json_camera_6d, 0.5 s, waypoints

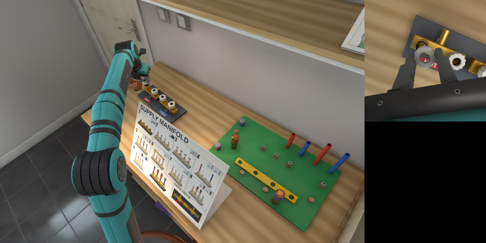R -197 -214 1118, 19 38 91, 96 11 -25, 33. Base. Camera 833, -13 -61 -78
{"arm": {"position": [-0.197, -0.214, 1.118], "rotation": [0.190, -0.920, 0.341, 0.963, 0.108, -0.246], "gripper": 0.033}, "base": [0.000, 0.000, 0.000]}

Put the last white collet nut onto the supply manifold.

{"arm": {"position": [-0.203, -0.216, 1.126], "rotation": [0.190, -0.921, 0.340, 0.964, 0.109, -0.243], "gripper": 0.023}, "base": [0.000, 0.000, 0.000]}
